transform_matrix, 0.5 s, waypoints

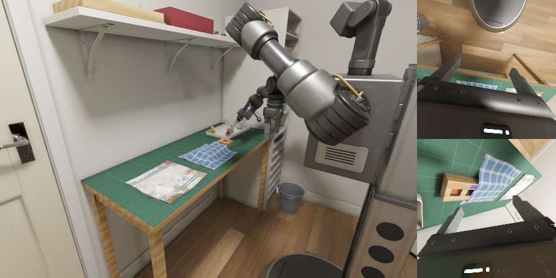R 601 -225 913, 26 69 -68, -72 61 34, 110. L 314 -44 979, 0 0 -100, 0 100 0, 110. Base. Camera 31 802 1263, 56 -75 -34, -80 -60 0
right matrix: -0.644 -0.718 0.263 0.601 -0.397 0.608 0.688 -0.225 -0.654 0.339 -0.677 0.913; gripper: 0.110
left matrix: -1.000 -0.001 -0.001 0.314 -0.001 1.000 0.002 -0.044 0.001 0.002 -1.000 0.979; gripper: 0.110
base: 0.000 0.000 0.000

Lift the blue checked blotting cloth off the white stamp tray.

right matrix: -0.303 -0.953 0.008 0.580 -0.847 0.273 0.455 -0.147 -0.436 0.131 -0.890 0.903
left matrix: -1.000 -0.001 0.000 0.314 -0.001 1.000 0.000 -0.044 0.000 0.000 -1.000 0.979
base: 0.000 0.000 -0.001
